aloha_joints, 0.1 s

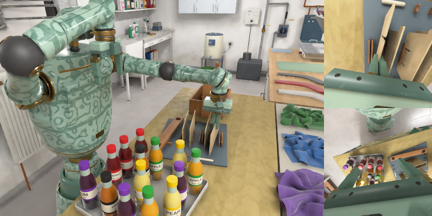R joints 135 31 -78 112 -97 131 -138, 333 -102 1207, 0 0 -100, 0 100 0, 110. L joints 93 10 -69 40 111 -120 -18, 659 158 950, 0 0 -100, -100 -6 0, 3. Torso joints 282. Base. Camera 826 -724 1440, -39 82 -42, 91 42 -2
[1.616, 0.167, -1.201, 0.695, 1.937, -2.094, -0.316, 0.03, 2.357, 0.540, -1.366, 1.955, -1.690, 2.279, -2.408, 1.00, 0.282, 0.000, 0.000, 0.000]

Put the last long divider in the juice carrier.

[1.653, 0.167, -1.190, 0.694, 1.981, -2.156, -0.282, 0.00, 2.357, 0.540, -1.365, 1.956, -1.689, 2.279, -2.406, 1.00, 0.282, 0.000, 0.000, 0.000]
